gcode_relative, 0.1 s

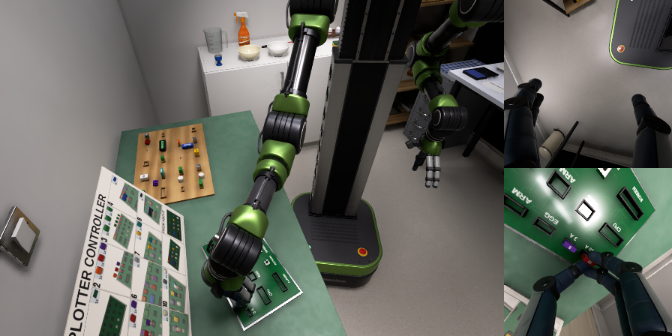R 696 -364 893, 1 25 -97, 12 96 25, 0, tips 0 -6 144, 12 8 146, -12 0 143. L 164 221 833, 37 0 -93, -93 0 -37, 126, tips 0 75 145, 12 -74 147, -12 -74 147. Base. Camera 970 -267 1594, -71 -12 -69, -13 99 -4

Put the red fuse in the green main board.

T1 G91 G1 X-0.2 Y-0.2 Z-1.3 A0.0 B0.0 C0.0 S0.4
